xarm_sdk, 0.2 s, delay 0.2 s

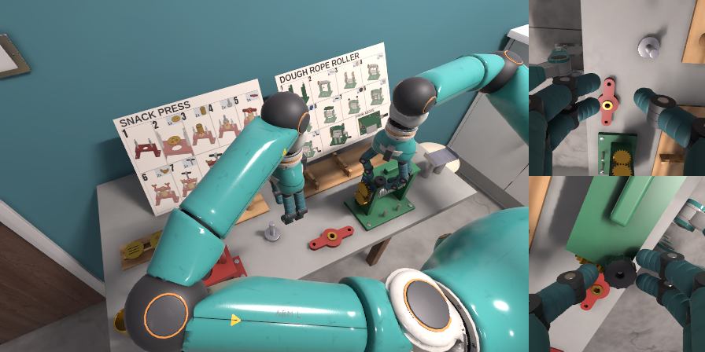R 369 15 169, 1 1 -100, -85 -52 -1, 31, tips 0 -24 146, 12 24 147, -12 24 147. L 365 284 221, -1 0 -100, 100 0 -1, 28, tips 0 23 145, 12 -22 147, -12 -22 147. Base. Camera 54 446 726, 61 -24 -75, -41 -91 -5
right.set_servo_cartesian([369.1, 15.1, 169.0, -179.5, 0.1, -58.5])
right.set_gripper_position(209)
right.move_thumb(0.0, -24.3, 145.9)
right.move_index(11.5, 23.9, 146.8)
right.move_middle(-11.5, 23.9, 147.1)
left.set_servo_cartesian([365.0, 283.6, 221.4, -179.3, -0.1, 90.1])
left.set_gripper_position(187)
left.move_thumb(0.0, 23.1, 145.4)
left.move_index(11.5, -21.6, 146.8)
left.move_middle(-11.5, -21.9, 146.9)
base.move(0.0, 0.0, 0.0)

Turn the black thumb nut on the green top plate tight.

right.set_servo_cartesian([367.7, 16.0, 167.6, -179.6, -0.3, -13.0])
right.set_gripper_position(212)
right.move_thumb(0.0, -24.4, 145.9)
right.move_index(11.5, 23.6, 146.8)
right.move_middle(-11.5, 24.0, 147.0)
left.set_servo_cartesian([365.2, 283.4, 221.0, -179.2, -0.1, 90.0])
left.set_gripper_position(190)
left.move_thumb(0.0, 23.7, 145.4)
left.move_middle(-11.5, -22.5, 146.8)
base.move(0.0, 0.1, 0.0)
